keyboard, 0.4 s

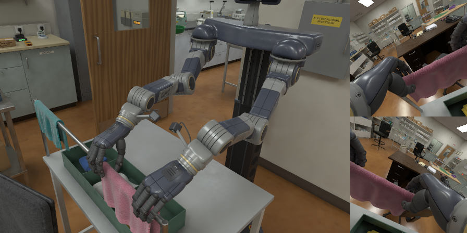R -174 491 590, -6 94 -34, -70 -28 -66, 33, tips 15 22 124, 21 70 126, 4 71 125, -12 72 121, -27 76 110. L -52 491 461, -34 94 -3, 70 28 66, 34, tips 15 -22 124, 21 -71 125, 4 -71 125, -12 -71 121, -27 -73 109. Base. Camera 794, 2 46 89, 100 -4 0

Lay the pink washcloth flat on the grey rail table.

R> x13 thumb 0 2 0 index 0 -7 0 middle 0 -6 0 ring 0 -5 0 little 0 -2 0 L> x13 thumb 0 -4 0 index 0 6 0 middle 0 6 0 ring 0 6 0 little 0 6 0
